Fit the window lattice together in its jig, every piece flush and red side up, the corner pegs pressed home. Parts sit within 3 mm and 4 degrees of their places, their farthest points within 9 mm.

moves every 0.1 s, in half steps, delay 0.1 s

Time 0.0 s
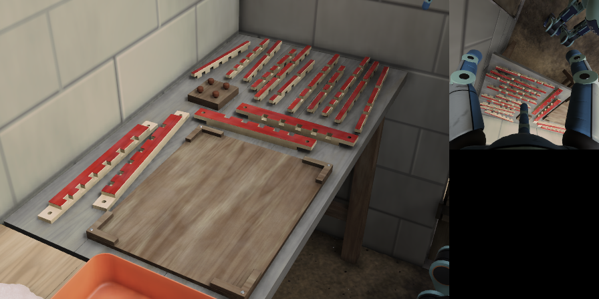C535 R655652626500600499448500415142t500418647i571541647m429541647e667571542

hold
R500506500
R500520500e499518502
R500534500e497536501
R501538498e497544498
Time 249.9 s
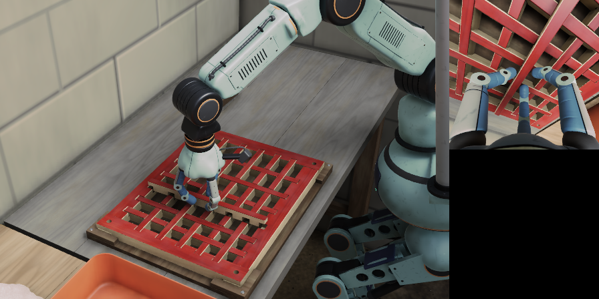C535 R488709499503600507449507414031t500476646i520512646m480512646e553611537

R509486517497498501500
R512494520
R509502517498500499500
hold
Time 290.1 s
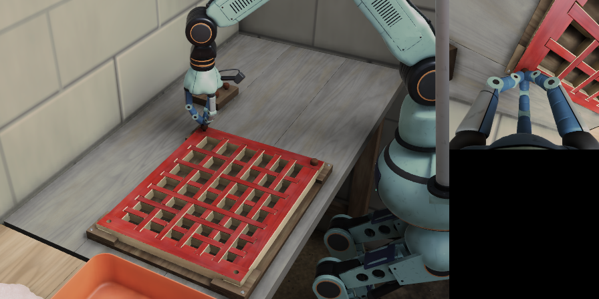C535 R487706574501600501451501413000t500493647i507504647m494504648e561598572

R500512500
R500514500
R502516501
R502518501
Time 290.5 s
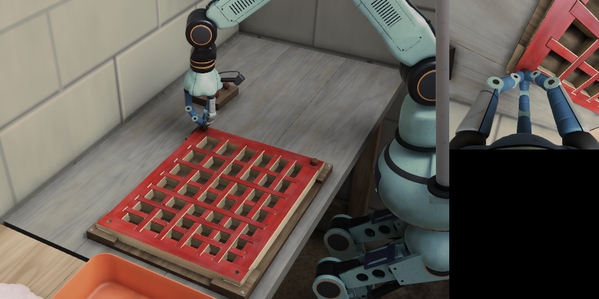C535 R487707574501600501451501413000t500493647i507503647m495503648e561598572

R502522501m506497497
R501520498
R503520499t500505497i494497497
R502524501m506498497
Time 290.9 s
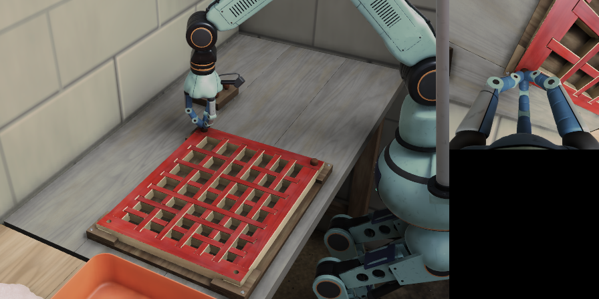C535 R487709574500600501451501413000t500492648i507503647m494503647e560599572

R502526501499500497500t500505497
hold
Rt500504498
hold
Rm506499498
R502520501
R502510501
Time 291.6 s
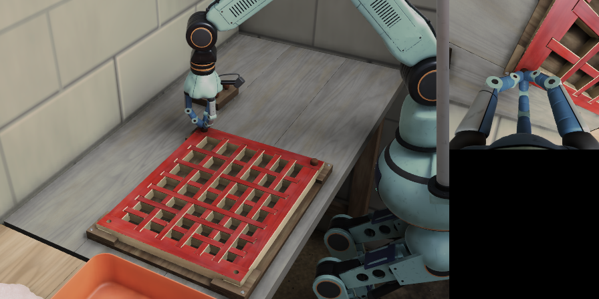C535 R487709574500600500451500413000t500492647i507502646m494503647e560599572

R502500501t500502498i497499498m503501498
R503492499t500493499i505503499m495505499
R501480498t500485500i512507500m487509500
R501468498t500484500i514508500m485510500
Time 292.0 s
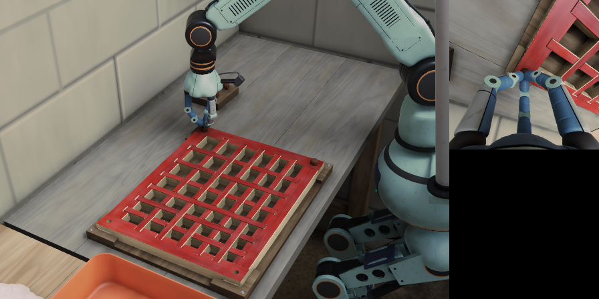C535 R487707574501600500451501413004t500489646i509504646m493506646e560599572

R500472500t500490500m488507501
R500486500i505503500m494503500
hold
Rm500499500
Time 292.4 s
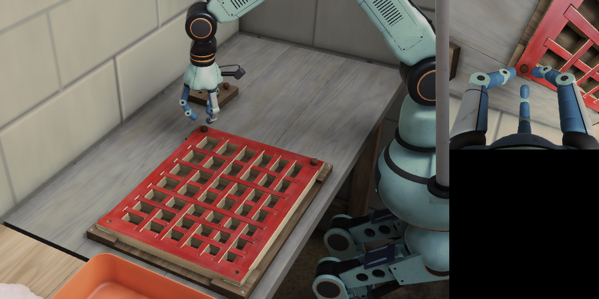C535 R487703574501600500451501413033t500476646i521511646m479513647e562597572

hold
Rt500501500 B500502500
B501507500
Rm500499500 B503513500
B504518500
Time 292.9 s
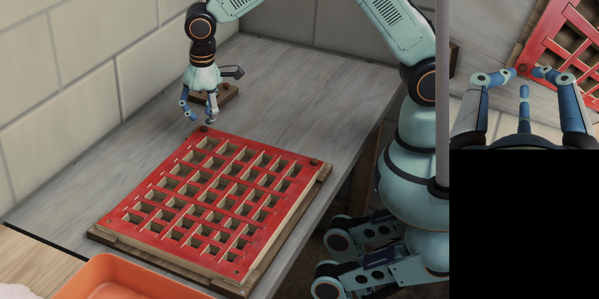C535 R487703573501600500451501413032t500476646i521511646m479513647e562597571

B505524501
R500500500 B506528501
B507531501
B508534501
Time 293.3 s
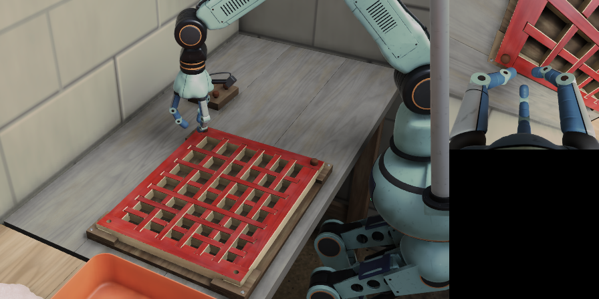C535 R481703563501600500451501413031t500476646i521511646m479512647e557597562

B508535501
B508535501
B507533501
B507532501
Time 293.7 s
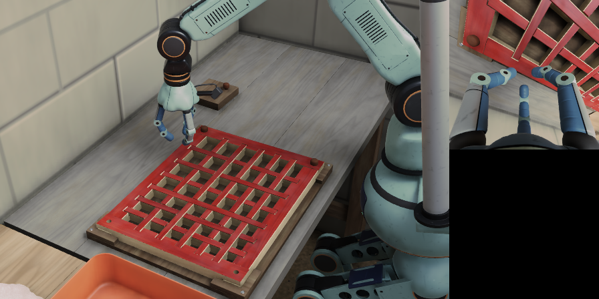C535 R473703549501600500452501413031t500476646i521511646m479512647e548597549

B506528500
B505524500
B504519500
B503513501
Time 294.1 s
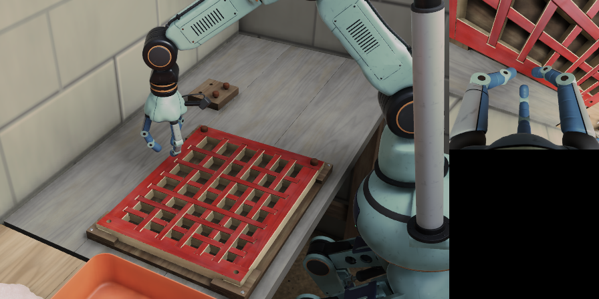C535 R466703539501600500452501412031t500476646i521511646m479512647e542597538

B501507501
hold
hold
hold
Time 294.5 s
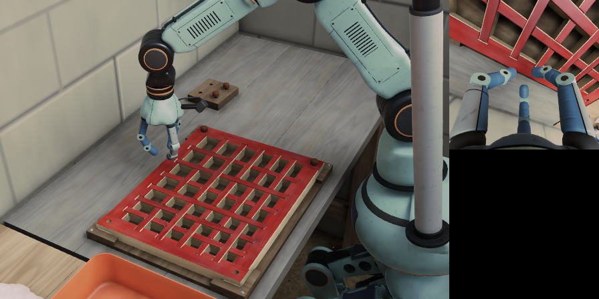C535 R465703536501600500452501412031t500476646i521511646m479512647e540597534

hold
hold
hold
R510500526
R520500555
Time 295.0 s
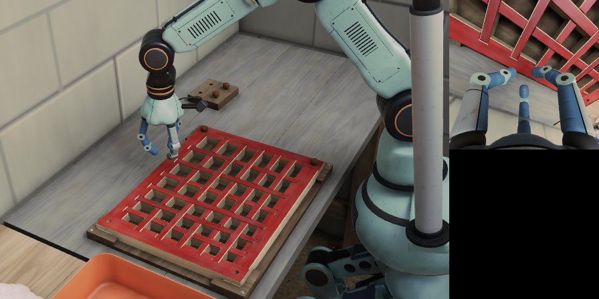C535 R465703536501600500452501412031t500476646i521511646m479512647e540597535

R529498578
R535498593
R537498601
R536498603
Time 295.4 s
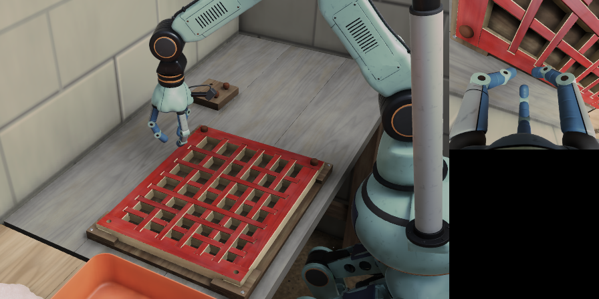C535 R471703552501600500452501412031t500476646i521511646m479512647e544595540

R538498604
R539498602
R539498602
R538498604
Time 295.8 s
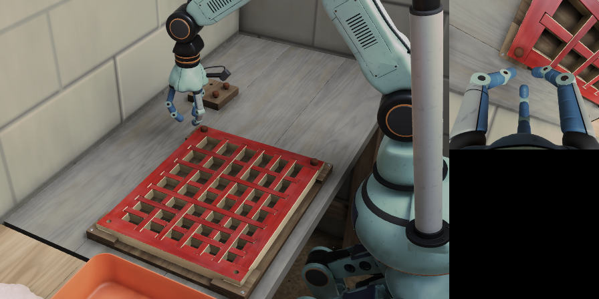C535 R480702574501600499452500412031t500476646i521511646m479512647e548593547

R538498604
R538498604
R539498602
R539498602
